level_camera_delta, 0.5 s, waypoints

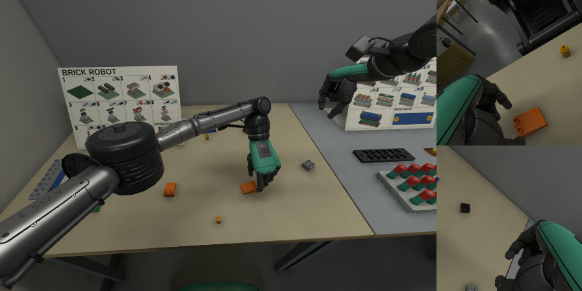R 290 243 381, 0 100 0, -13 0 99, 15, tips 15 26 124, 15 68 126, 6 44 75, -10 40 66, -21 39 60. L 114 440 287, 0 100 -1, -24 1 97, 28, tips 15 -17 124, 15 -77 126, 6 -43 74, -10 -40 66, -21 -39 60. Base. Head -2 40. Camera 486, 0 71 71, 100 0 0

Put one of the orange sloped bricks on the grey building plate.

R499499500500500500501t500500500i500500500m500500501r500501500l500500500 L496526502501501499501t500500500m500500500r500499500l500500499 B500500500
